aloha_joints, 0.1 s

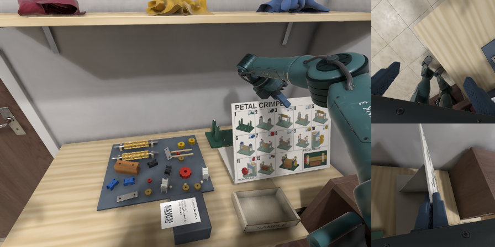R joints 104 39 -131 43 -102 106 83, 492 -582 287, -46 -63 -63, -86 15 48, 3. L joints 103 76 -88 121 -80 101 -105, 360 329 299, 0 0 -100, 49 -87 0, 110. Torso joints 499. Base. Head -21 36. Camera 111 -32 593, 76 -29 -58, -36 -93 0
[1.798, 1.333, -1.533, 2.112, -1.392, 1.761, -1.834, 1.00, 1.818, 0.687, -2.289, 0.748, -1.773, 1.845, 1.441, 0.03, 0.499, 0.000, 0.000, 0.000, -0.369, 0.621]

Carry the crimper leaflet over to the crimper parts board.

[1.798, 1.334, -1.533, 2.113, -1.392, 1.760, -1.835, 1.00, 1.848, 0.682, -2.291, 0.742, -1.781, 1.871, 1.416, 0.03, 0.499, 0.000, 0.000, 0.000, -0.369, 0.621]
